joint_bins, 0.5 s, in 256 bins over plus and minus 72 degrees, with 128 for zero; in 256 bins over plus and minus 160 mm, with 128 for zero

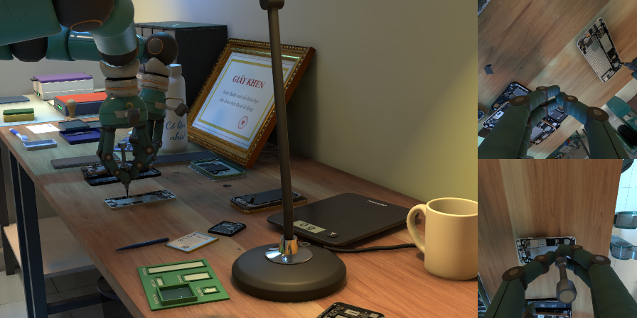R joints 122 52 -97 99 99 -72 -110, 511 -88 67, 0 0 -100, -100 -1 0, 3, tips 0 -10 145, 12 9 146, -12 13 145. L joints 108 31 -73 51 -78 94 -95, 580 46 55, -29 -12 -95, -70 -65 29, 0, tips 0 6 145, 12 -4 146, -12 -3 146. Torso joints 381. Base. Camera 172 -1256 391, 43 87 -25, 90 -45 -2

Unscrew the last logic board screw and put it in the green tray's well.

132 128 122 130 130 133 225 0 128 130 126 128 126 127 128 127 127 127 127 128 127 128 128 127 0 128 128 128 128 128 128 128 128 128 130 128 128 128
